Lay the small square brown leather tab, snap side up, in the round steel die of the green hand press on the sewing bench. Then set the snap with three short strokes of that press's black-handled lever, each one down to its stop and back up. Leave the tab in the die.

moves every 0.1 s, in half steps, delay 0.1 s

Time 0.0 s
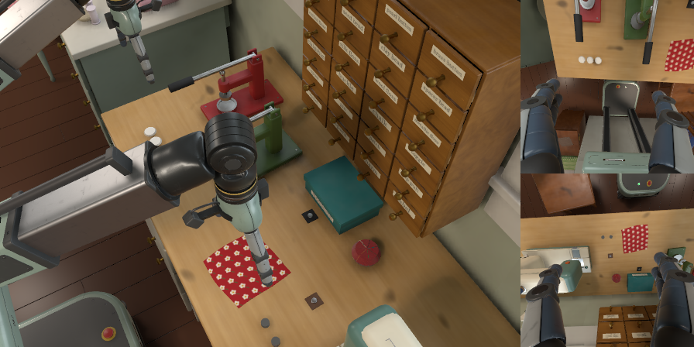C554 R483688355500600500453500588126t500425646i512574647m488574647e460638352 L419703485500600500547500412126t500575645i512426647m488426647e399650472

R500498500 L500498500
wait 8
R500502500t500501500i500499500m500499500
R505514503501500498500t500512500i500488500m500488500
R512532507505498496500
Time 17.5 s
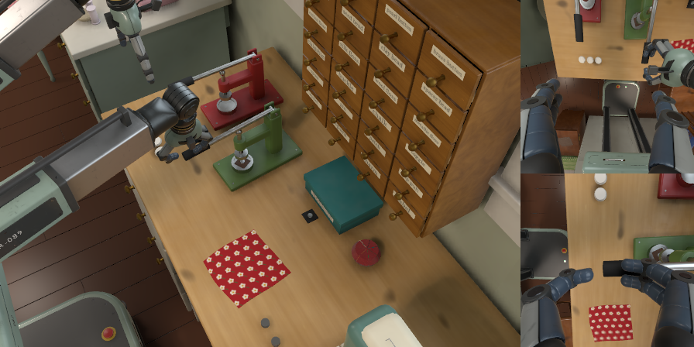C554 R439758457486597522585500553035t500474629i512526630m488525629e430697426 L419703485500600500547500412126t500575645i512426647m488426647e399650472

R506574506m500501502
R508568506m500502503
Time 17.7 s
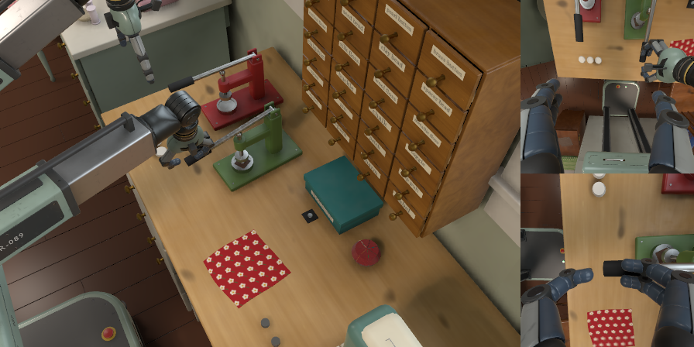C554 R440766457487597522585500553034t500474629i512526630m488524628e431704426 L419703485500600500547500412126t500575645i512426647m488426647e399650472

R508556506
R506544506m500503504
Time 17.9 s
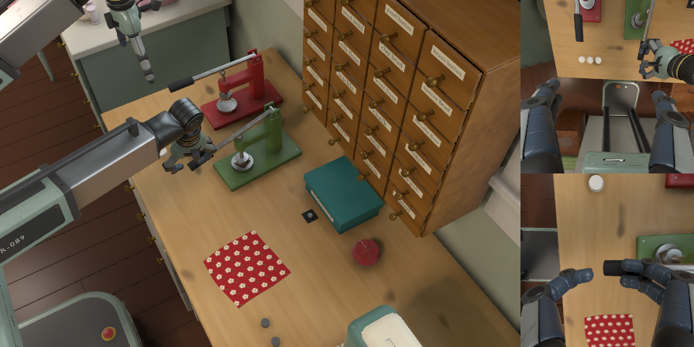C554 R441770458487597522585499553034t500474629i512526630m488523628e431708427 L419703485500600500547500412126t500575645i512426647m488426647e399650472

R503530504m500504505
hold
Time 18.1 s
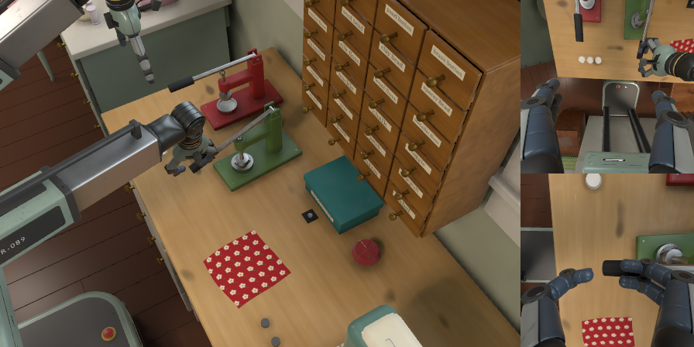C554 R441771458488597523585498553032t500474629i512524629m488522627e432709427 L418703484500600500547500412126t500575645i512426647m488426647e399650472

Ri500502502m500507507
Rm500508508
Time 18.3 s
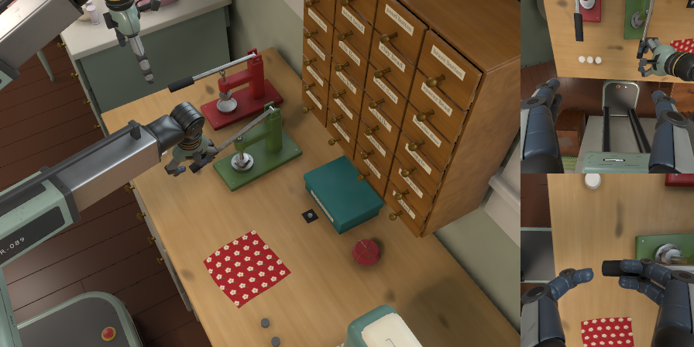C554 R441771458488597523585498553032t500474629i512524629m488522627e431709427 L418703484500600500547500412126t500575645i512426647m488426647e399650472

Ri500502503m500509509
R497516501m500510509
R494498499i500503503m500511510
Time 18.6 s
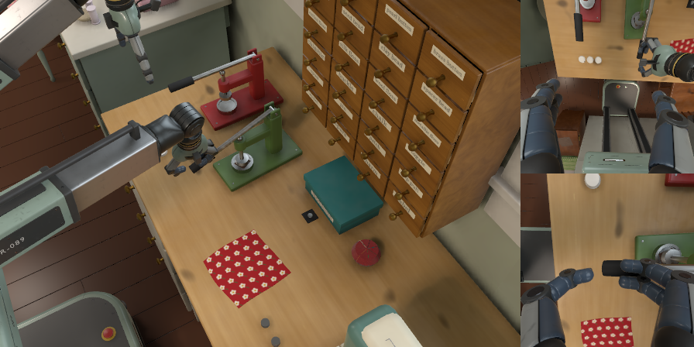C554 R441771458489597523585497553032t500474629i512524629m488522627e431709426 L418703484500600500547500412126t500575645i512426647m488426647e399650472

R491472495
R488438496m500511508
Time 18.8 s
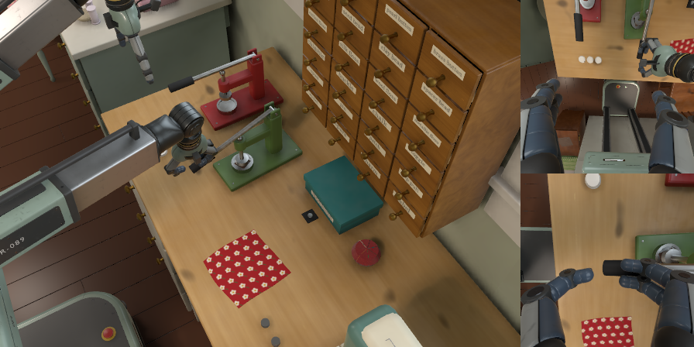C554 R441770457488597523585498553034t500474629i512526632m488524631e431708426 L418703484500600500547500412126t500575645i512426647m488426647e399651472

R488410496i500499499
R493406501
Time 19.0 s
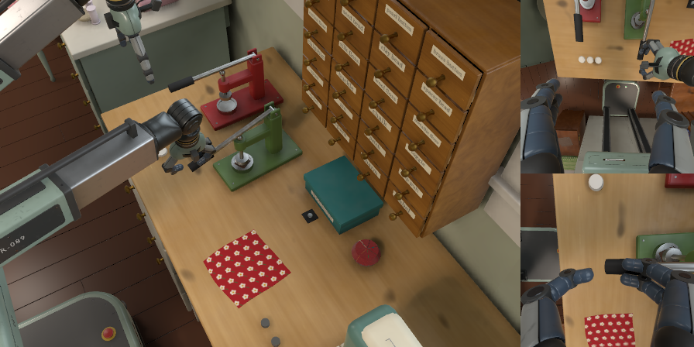C554 R440767457488597522585499553035t500474629i512527632m488525632e430705426 L419703485500600500547500412126t500575645i512426647m488426647e399650472

R498420504m500510504
R502450505m500508502
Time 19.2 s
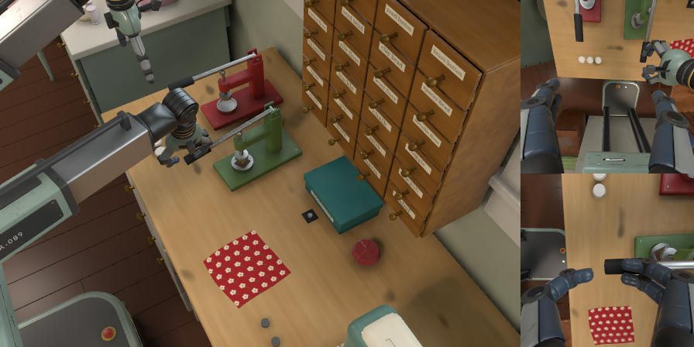C554 R439756456487597522585499553036t500474629i512526631m488528634e429695425 L419703485500600500547500412126t500575645i512426647m488426647e399650472

R501480503
R499522502m500503499
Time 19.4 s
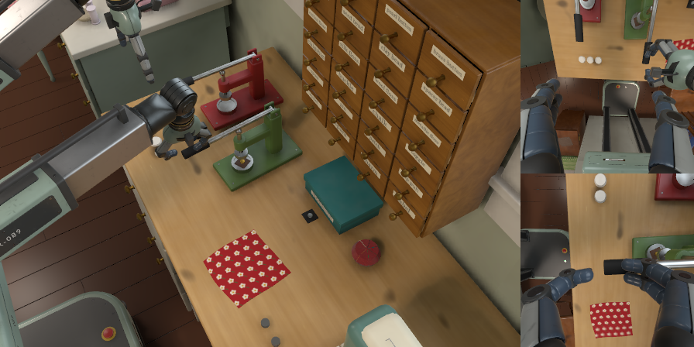C554 R439752457487597522585499553037t500474629i512526631m488531635e430693425 L419703485500600500547500412126t500575645i512426647m488426647e399650472

R498554499m500496496
R500578500m500494496
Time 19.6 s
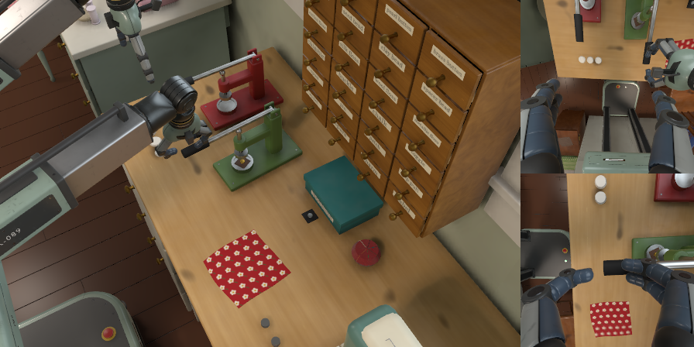C554 R439754457487597522585500553039t500474629i512526631m488533634e430696426 L419703485500600500547500412126t500575645i512426647m488426647e399650472

R504584502m500493497
R507578504m500495499
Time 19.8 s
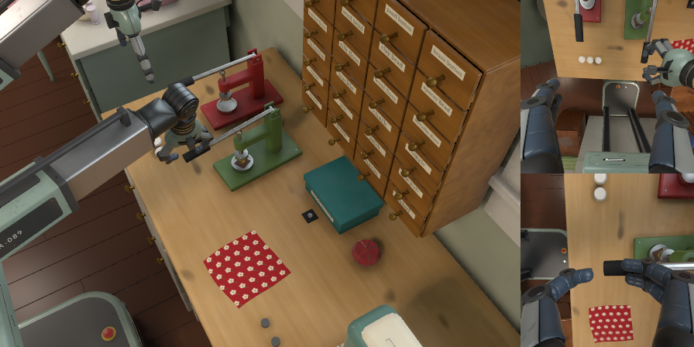C554 R439761457487597522585500553036t500474629i512526631m488528630e430702426 L419703485500600500547500412126t500575645i512426647m488426647e399650472

R508568506
R508554506
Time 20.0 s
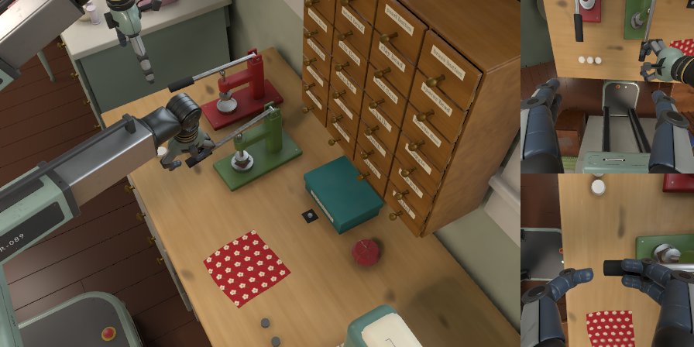C554 R440766457487597522585500553035t500474629i512526631m488525629e431704426 L419703485500600500547500412126t500575645i512426647m488426647e399650472

R506542506
R503530504m500501503
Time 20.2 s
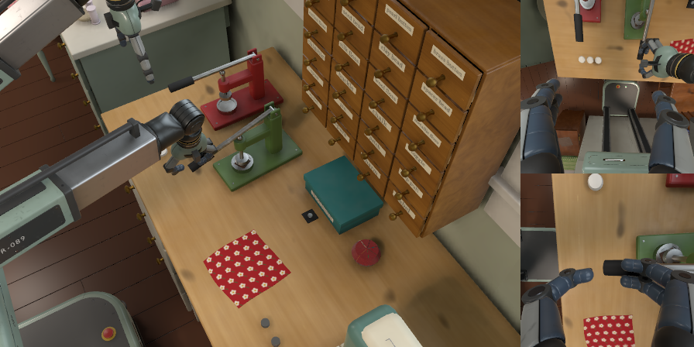C554 R441771458487597522585499553033t500474629i512525630m488524628e432709427 L419703485500600500547500412126t500575645i512426647m488426647e399650472

Rm500502505
Rm500504506
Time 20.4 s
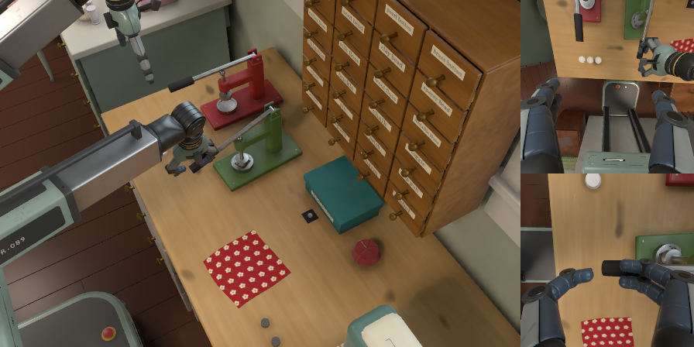C554 R441771458488597523585498553032t500474629i512524629m488522626e432709427 L418703484500600500547500412126t500575645i512426647m488426647e399650472

Ri500503503m500505507
Rm500506508
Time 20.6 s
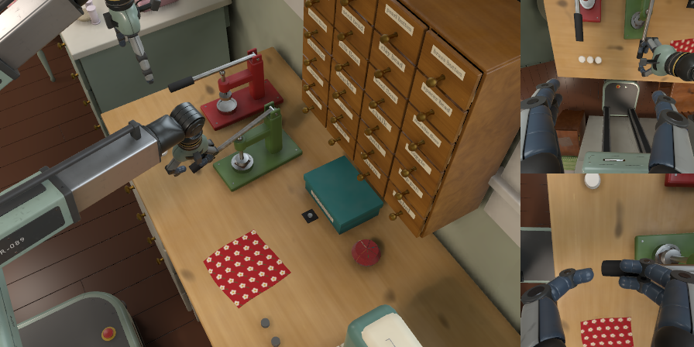C554 R441771458488597523585497553032t500474629i512524629m488522627e431709426 L418703484500600500547500412126t500575645i512426647m488426647e399650472

R497516501i500504503m500507508
R492498498i500504503m500507508
R489472494i500504503m500508509
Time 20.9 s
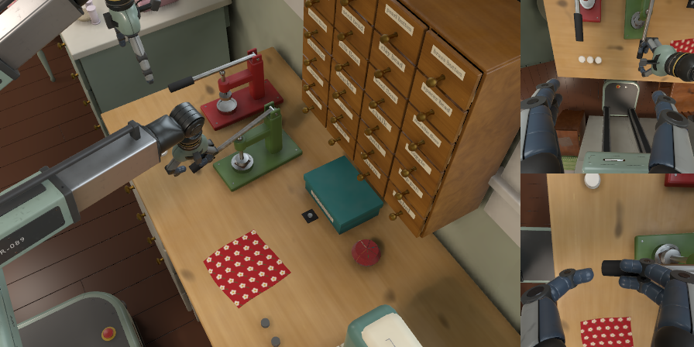C554 R441771458488597523585497553032t500474629i512524630m488522628e431709426 L418703484500600500547500412126t500575645i512426647m488426647e399650472

R487438495m500508508
R488410496i500500499m500507506
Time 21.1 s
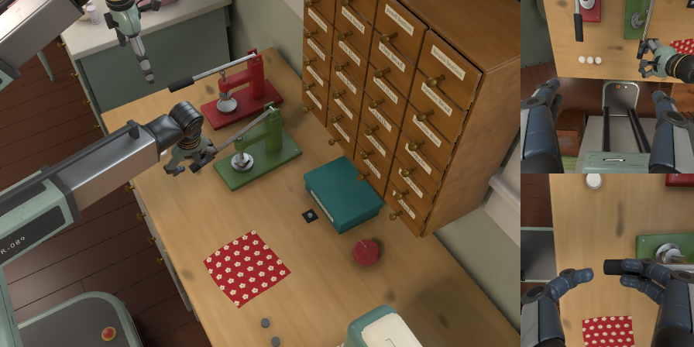C554 R441770457488597523585498553035t500474629i512527632m488524631e431708426 L419703485500600500547500412126t500575645i512426647m488426647e399650472

R491406500i500498498
R496420503m500507503
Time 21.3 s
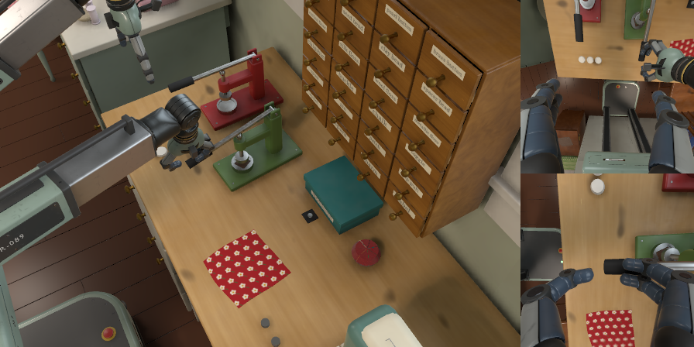C554 R439760456487597522585499553035t500474629i512527632m488525633e430698425 L419703485500600500547500412126t500575645i512426647m488426647e399650472

R500450504
R501480503m500506501
